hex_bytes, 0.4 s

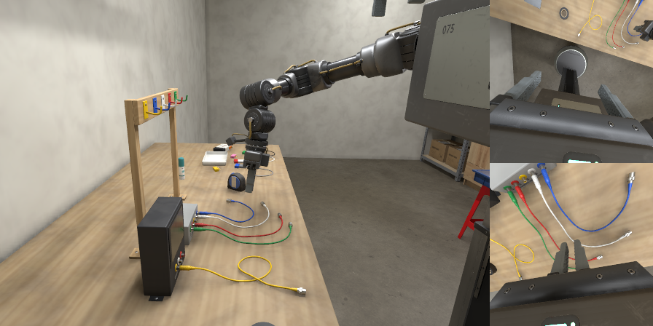R 20 359 889, -13 98 -12, 16 14 98, 13. L 235 -99 536, 0 100 0, -3 0 100, 110. Base. Camera 479, 0 30 95, 100 -1 0

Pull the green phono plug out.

A7D4037FB72690A6B8E29800800800800800800000800800800
